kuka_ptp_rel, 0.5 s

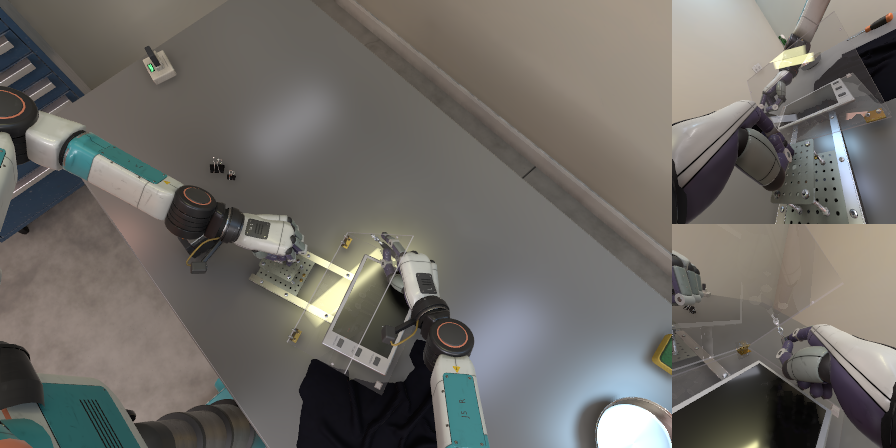R joints 73 39 -106 82 -7 18 107, 542 -26 40, -10 57 -82, 70 62 35, 0, tips 33 79 94, 29 109 116, 5 29 74, -8 26 69, -19 29 65. L joints 67 65 -101 126 17 -20 57, 408 99 70, 16 -30 -94, -66 67 -33, 0, tips 22 -44 80, 20 -39 114, 6 -36 87, -9 -31 78, -20 -32 71. Torso joints 496. Camera 362 -181 886, 18 32 -93, 76 -64 -8

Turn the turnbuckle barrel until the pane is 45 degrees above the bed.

R: PTP_REL {A1 0.12, A2 0.80, A3 -0.10, A4 0.84, A5 -0.03, A6 -0.03, A7 -0.11}
R: SET_index({index_x 0.4, index_y 1.3, index_z -0.4})
L: SET_index({index_x -1.1, index_y -1.3, index_z 0.6})
